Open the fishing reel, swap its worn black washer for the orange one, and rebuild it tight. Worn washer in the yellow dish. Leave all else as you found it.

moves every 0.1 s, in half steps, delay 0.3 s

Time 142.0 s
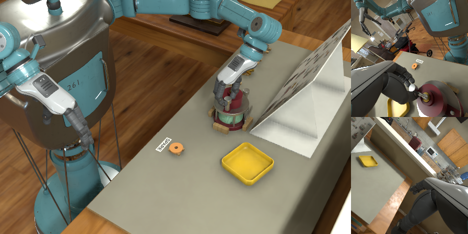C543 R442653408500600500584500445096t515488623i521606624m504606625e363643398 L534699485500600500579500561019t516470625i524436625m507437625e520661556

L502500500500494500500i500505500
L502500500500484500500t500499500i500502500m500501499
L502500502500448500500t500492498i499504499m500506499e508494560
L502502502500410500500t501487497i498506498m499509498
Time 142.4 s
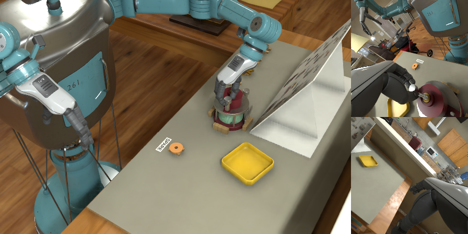C543 R441653408500600500584500445096t515488623i521606624m504606625e363643398 L534699485500600500578500563018t515472625i524439626m507438626e520661557

L500500502500394500500t502483495i498509497m499509497
L500500502498394500500t502481494i498510496m499510496e494472580
L500500502498400500500t502482494
L500500502498406500500i498510496
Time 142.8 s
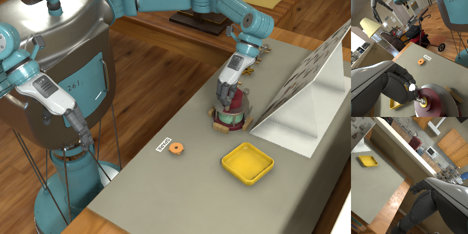C543 R442653408500600500584500445096t515488623i521606624m504606625e363643398 L534699485500600501542499591014t515469624i524440626m506440625e521659572

L498500502498408502500
L498500502500408502500
L498500500500406500500e500482468
L498500500500398500500
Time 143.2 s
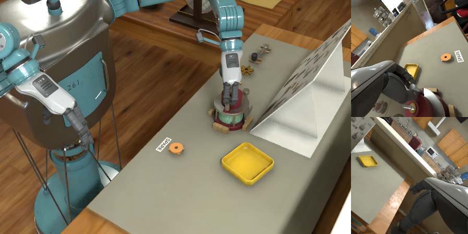C543 R442653408500600500584500445096t515488623i521606624m504606625e363643398 L534699485500600500473500596013t515468624i524440625m506440625e519652580

L498500500500390500500
L498500500500386500500
L498500498502384498500e485470397
L498500498502384498500
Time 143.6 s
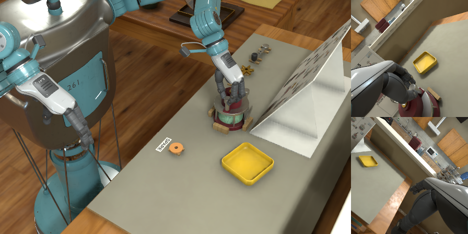C543 R442653408500600500584500445096t515488623i521606624m504606625e363643398 L534699485499600499417500555013t515468624i524440625m506440625e519648570

L498500498502390498500e471478399
L498500500500428500500e475476432
L498500500500470500500
hold
